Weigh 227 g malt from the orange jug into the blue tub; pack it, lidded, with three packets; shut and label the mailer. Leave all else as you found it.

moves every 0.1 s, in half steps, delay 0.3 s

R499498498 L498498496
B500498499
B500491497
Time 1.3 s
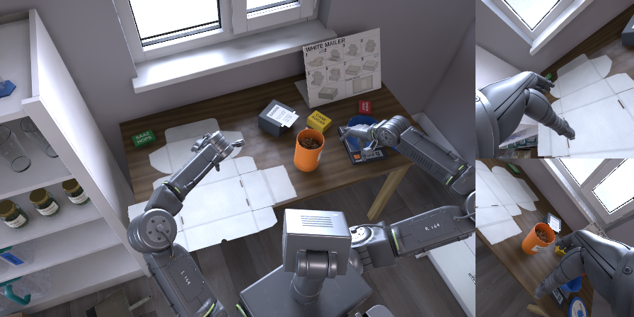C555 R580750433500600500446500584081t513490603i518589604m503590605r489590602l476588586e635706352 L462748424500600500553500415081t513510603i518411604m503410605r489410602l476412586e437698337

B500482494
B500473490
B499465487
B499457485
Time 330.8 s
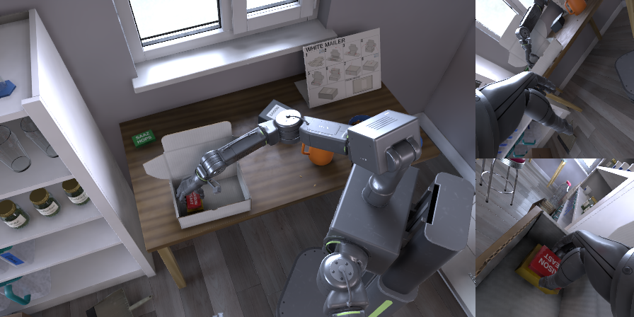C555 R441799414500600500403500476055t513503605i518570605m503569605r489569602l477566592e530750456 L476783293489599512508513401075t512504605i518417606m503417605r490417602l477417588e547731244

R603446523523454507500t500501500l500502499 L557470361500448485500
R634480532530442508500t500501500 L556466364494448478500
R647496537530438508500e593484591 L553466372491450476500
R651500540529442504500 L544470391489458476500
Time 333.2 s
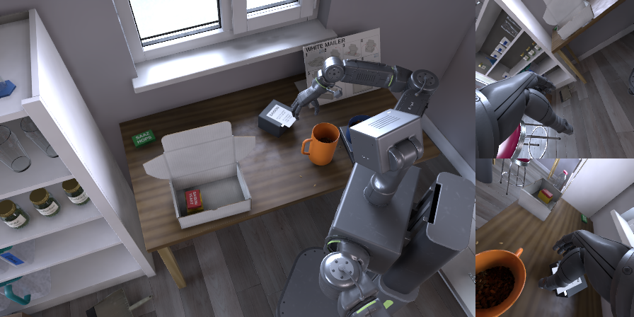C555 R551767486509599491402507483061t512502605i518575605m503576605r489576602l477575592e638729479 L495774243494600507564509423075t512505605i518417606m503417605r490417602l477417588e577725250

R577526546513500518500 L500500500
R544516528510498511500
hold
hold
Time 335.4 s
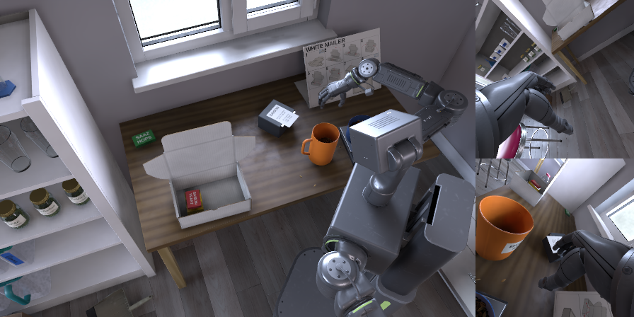C555 R575773502491600499401491491061t512502605i518575605m503576605r489576602l477575592e656733459 L489774245494600507561509421075t512505605i518417606m503417605r490417602l477417588e572725250

B537527435
B541529429
B543530424
B545531421
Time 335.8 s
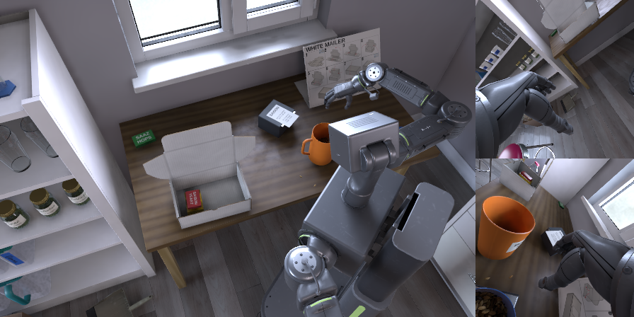C555 R581773500491600501401491506061t512502605i518575605m503576605r489576602l477575592e655733446 L457774259495600508548509413075t512505605i518417606m503417605r490417602l477417588e543725251

R499502503 B546531420
B545531422
B543530425
B541528429
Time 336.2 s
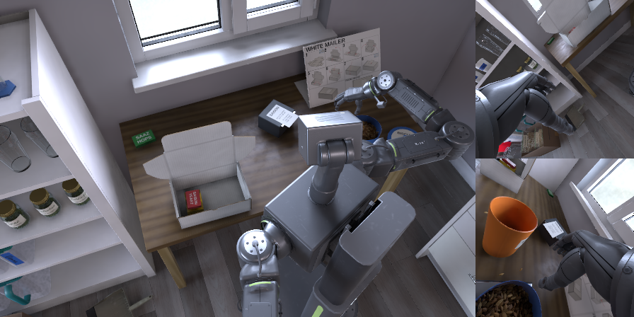C555 R590773494492600503405491529061t512502605i518575605m503576605r489576602l477575592e650733426 L414774288498600508527509404075t512505605i518417606m503417605r490417602l477417588e497725260

B537526435
B532523443
B527520452
B522516461
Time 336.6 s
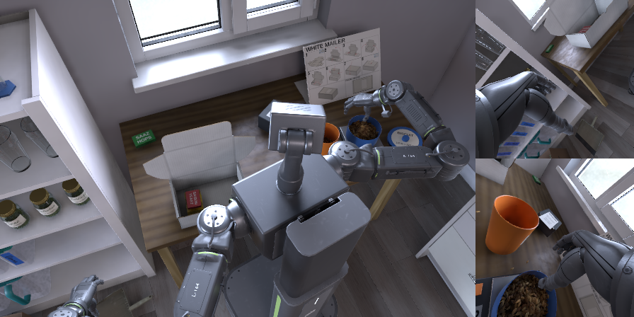C555 R597773488493600505413491549061t512502605i518575605m503576605r489576602l477575592e640733407 L380774325500600509506509401075t512505605i518417606m503417605r490417602l477417588e454725280

B515512472
B509507484
hold
hold
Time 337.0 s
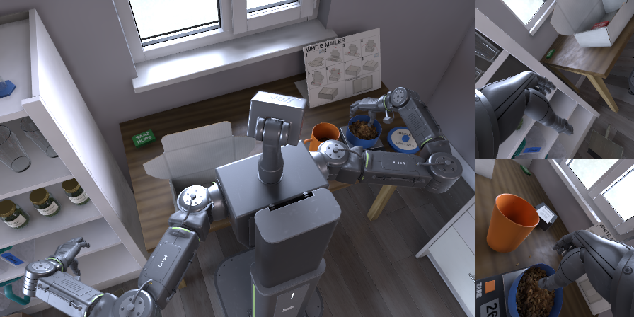C555 R600773483493600505421491560061t512502605i518575605m503576605r489576602l477575592e632733396 L364774352501600509492509401075t512505605i518417606m503417605r490417602l477417588e429725298

hold
hold
hold
L510510531493510503500
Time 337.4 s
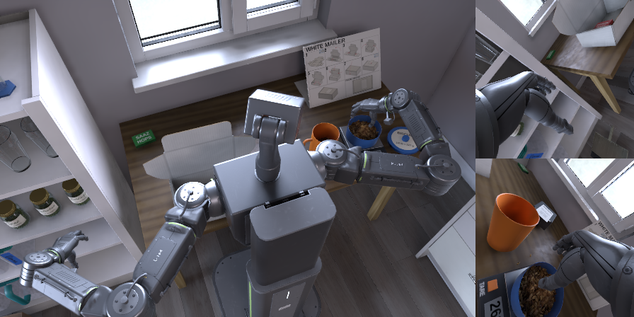C555 R601774482493600506422491562061t512502605i518575605m503576605r489576602l477575592e630733395 L362774355501600509490509401075t512505605i518417606m503417605r490417602l477417588e425725302

L527518563484522508500
L545528602474536510500
L555532629468542513500
L562534643467544515500
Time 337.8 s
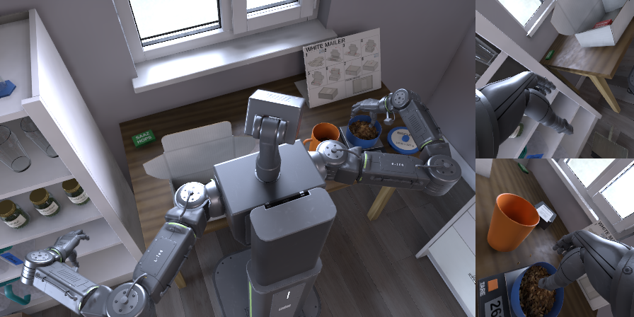C555 R601773482493600506422491562061t512502605i518575605m503576605r489576602l477575592e630733395 L363775357500600507487507401075t512505605i518417606m503417605r490417602l477417588e424725302

L565530649470540516500
L566518648475532514500
L566504648483520510500
L564486647494502507500
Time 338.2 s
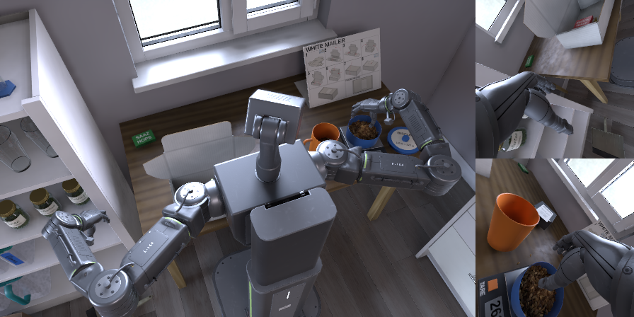C555 R601774482493600506422491562061t512502605i518575605m503576605r489576602l477575592e630733395 L372780378492599489465486408075t512505605i518417606m503417605r490417602l477417588e415719308

L558468643505482502500
L544454634516460497500
L532446622524444491500
L518450615530434488500
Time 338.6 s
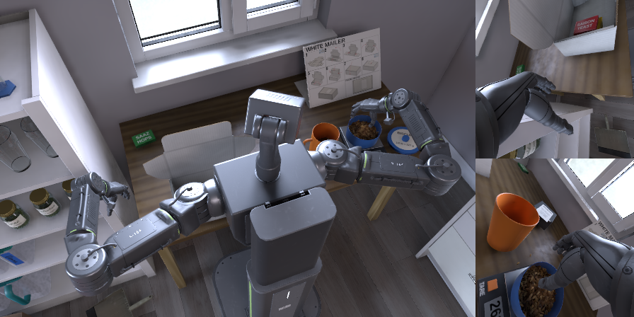C555 R601774483493600506422491562061t512502605i518575605m503576605r489576602l477575592e630733395 L383781403484597480457475413075t512505605i518417606m503417605r490417602l477417588e399717322

L508460613532430487500
L499480622530430488500
L494500633525432488500
L487524643520440491500
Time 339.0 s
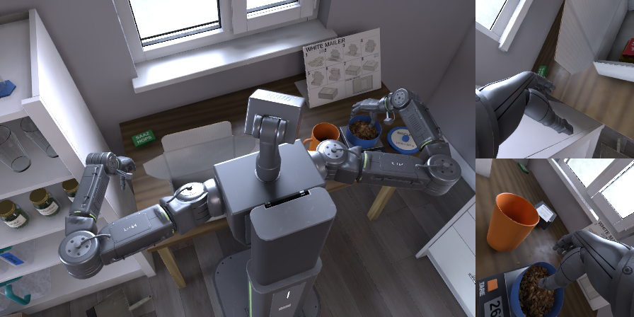C555 R601774483493600506422491562061t512502605i518575605m503576605r489576602l477575592e630733395 L388773424493599489486488402075t512505605i518417606m503417605r490417602l477417588e390720332

L485542648516450492500
L482558647510462498500
L483568644506470499500e485576648
L484574642501476502500e499568644
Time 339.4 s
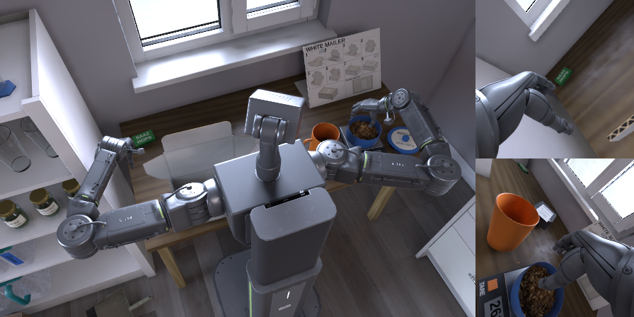C555 R601774483493600506422491562061t512502605i518575605m503576605r489576602l477575592e630733395 L388773447502600501523500403075t512504605i518417606m503417605r490417602l477417588e382727347

L485578639499482503500
L485580635495486504500
L484582627495488504500
L485568606496490506500
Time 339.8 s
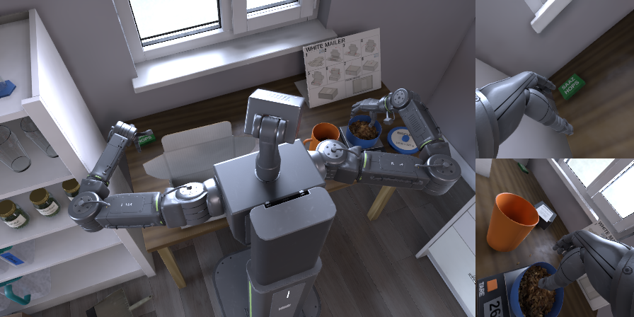C555 R601774483493600506422491562061t512502605i518575605m503576605r489576602l477575592e630733395 L385785472503600503539502408075t512504605i518417606m503417605r490417602l477417588e378740372

L489552580498492505500
L492530545
hold
hold
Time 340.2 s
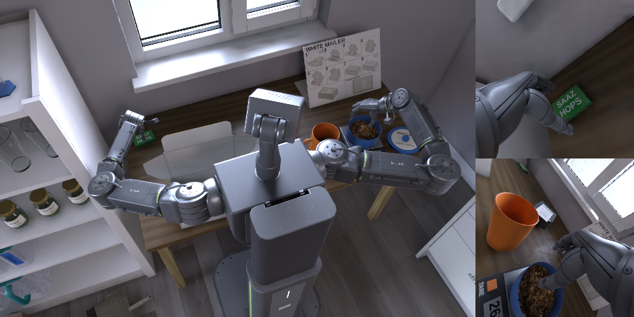C555 R601774483493600505422491562061t512502605i518575605m503576605r489576602l477575592e630733394 L383798493501600500545500410075t512504605i518417606m503417605r490417602l477417588e384750395

L497500499
hold
hold
hold
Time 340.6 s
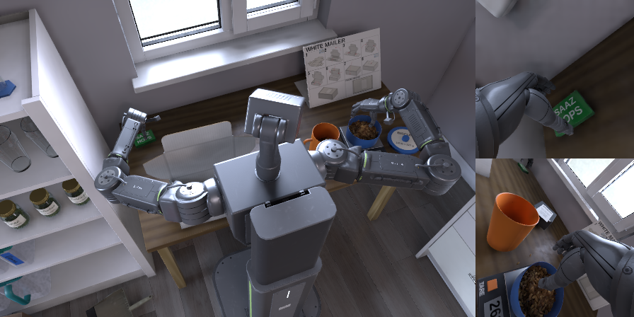C555 R601774483493600506422491562061t512502605i518575605m503576605r489576602l477575592e630733394 L382801497500600500546500411075t512504605i518417606m503417605r490417602l477417588e386752401

hold
L498498496
L497498495
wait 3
L500518496
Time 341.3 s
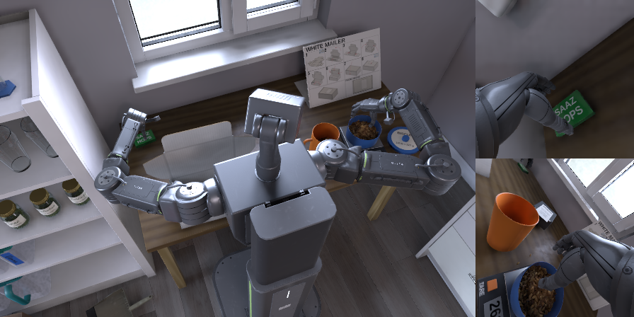C555 R601774483493600505422491562061t512502605i518575605m503576605r489576602l477575592e630733394 L382801497500600500546500411075t512504605i518417606m503417605r490417602l477417588e386752401

L501536493
L501546493
L501542493
L500538496
L500534496
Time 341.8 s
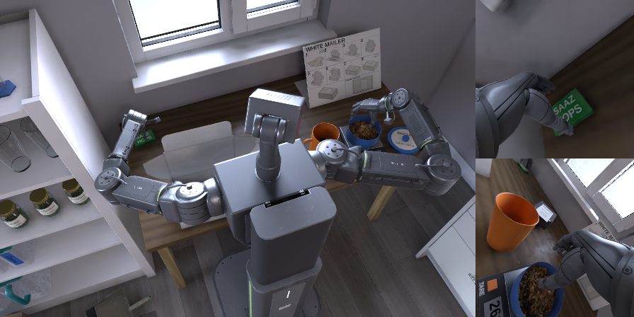C555 R601774483493600505422491562061t512502605i518575605m503576605r489576602l477575592e630733394 L382803497500600500546500411075t512504605i518417606m503417605r490417602l477417588e387753401

L501522497e503502505
hold
L499502498
hold
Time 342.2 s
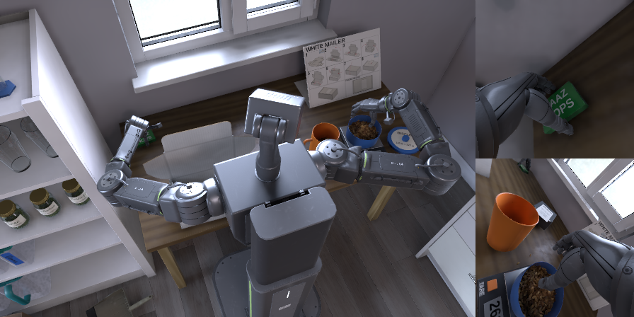C555 R601774483493600505422491562061t512502605i518575605m503576605r489576602l477575592e630733394 L382811496500600500546500411075t512504605i518417606m503417605r490417602l477417588e388756401

hold
Lt500496500i500504500m500505500r500505500l500504502
hold
Lm500505500r500505500l500504502
Lt500497500i500503500m500505500r500505500l500504502
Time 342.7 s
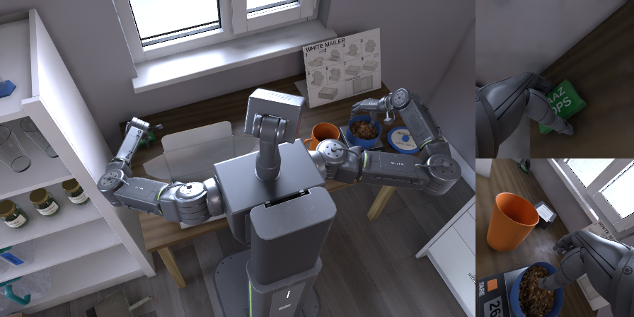C555 R601774483493600505422491562061t512502605i518575605m503576605r489576602l477575592e630733394 L382812496500600500546500411075t512504605i518417606m503417605r490417602l477417588e388755401

Li500503500m500505500r500505500l500504502
Lt500497500i500503500m500505500r500505500l500504501
Li500503500m500505500r500505500l500505501
Lt500498500i500503500m500505500r500505500l500504500
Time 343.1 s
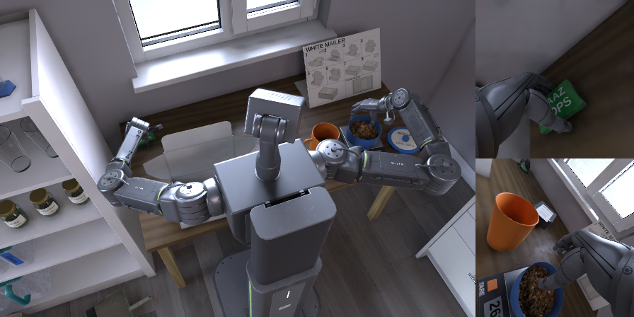C555 R601774483493600505422491562061t512502605i518575605m503576605r489576602l477575592e630733394 L382812496500600500546500411065t512500605i517422606m503423605r490423602l477421590e388755401

Lt500498500i500503500m500505500r500505500l499501499
Lt500502500i500503500m501500500r500505500l499499499
Li500504500m500499500r500499500l499498498
Lr500499500
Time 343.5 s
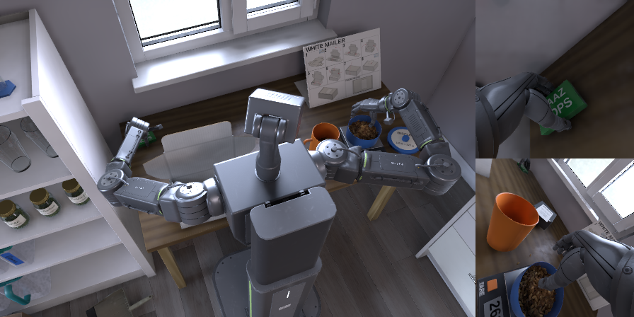C555 R601774483493600505422491562061t512502605i518575605m503576605r489576602l477575592e630733394 L382812496500600500546500411058t513498605i517426606m503429605r490429602l478430593e388755401

Lt500501500i500504500
Li500504500l500502499
Lt500501500i500504500l500505500
Lt500499500i500501500m500501500l500504500
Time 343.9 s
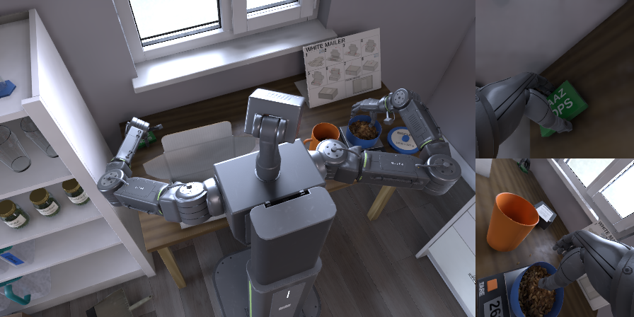C555 R601774483493600505422491562061t512502605i518575605m503576605r489576602l477575592e630733394 L382812496500600500546500411058t513500605i517430606m503429605r490431602l477431592e388755401

Lt500493501i500502500m500502500r500501500
Lt500488501i500504500m500503500
Lt500487500i500505499m500503499r500502500
Lt500489500i500507499m500503499
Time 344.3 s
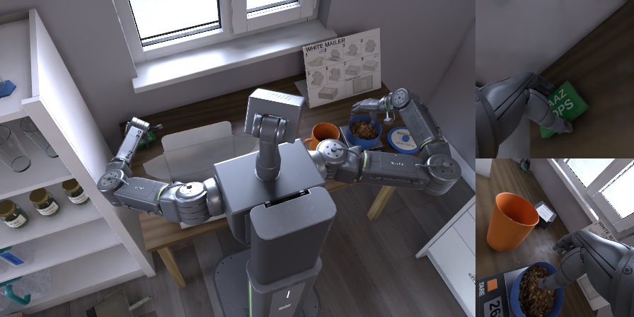C555 R601774483493600505422491562061t512502605i518575605m503576605r489576602l477575592e630733394 L382812496500600500546500411058t513502605i517432606m503429605r490430602l477434591e388755401

Li500508499l500502500
Lm500503500
Ll500502500
Lt500489500r500502500
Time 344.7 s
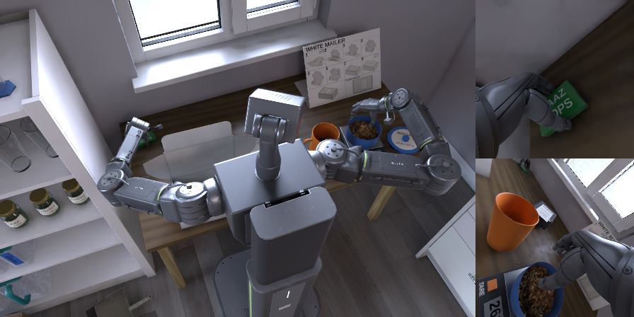C555 R601774483493600505422491562061t512502605i518575605m503576605r489576602l477575592e630733394 L382812496500600500546500411054t513498605i517432605m503431605r490432602l477434591e388755401

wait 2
L499488498
L499470498
L499446498
L501426497
L501420497
L499426498
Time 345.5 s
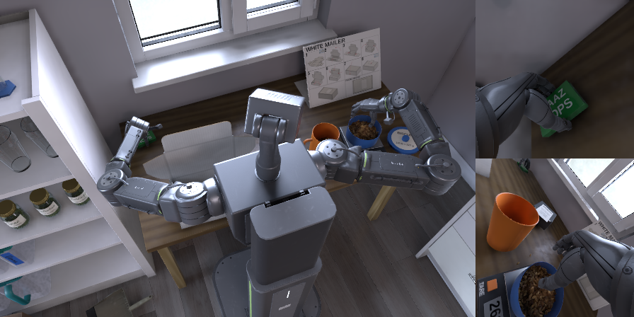C555 R601774483493600505422491562061t512502605i518575605m503576605r489576602l477575592e630733394 L382810496500600500546500411054t513498605i517432605m503432605r490432602l477435591e387755401

L499448498
L500470500
hold
hold
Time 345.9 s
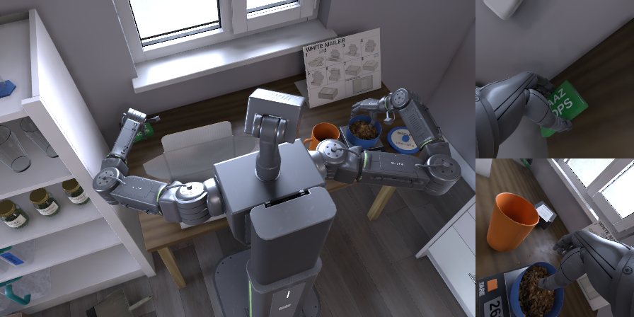C555 R601774483493600505422491562061t512502605i518575605m503576605r489576602l477575592e630733394 L382798496500600500546500411054t513498605i517432605m503432605r490432602l477435591e385751400

hold
L509484472501508502500
L520466442502518504500
L527444406503528505500
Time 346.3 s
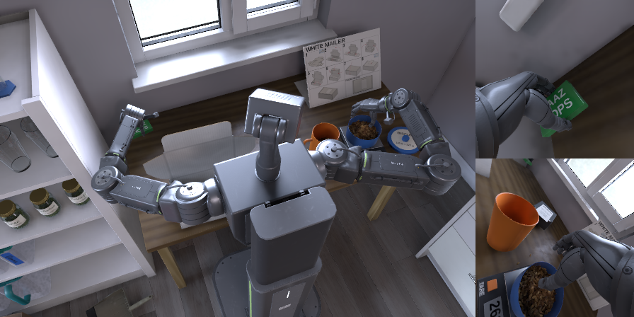C555 R601774483493600505422491562061t512502605i518575605m503576605r489576602l477575592e630733394 L382795496500600500546500411054t513498605i517432605m503432605r490432602l477435591e385749400

L529428383503534507500t499489500
L525418369501538513500
L518414364499540516500
L505414363494542520500
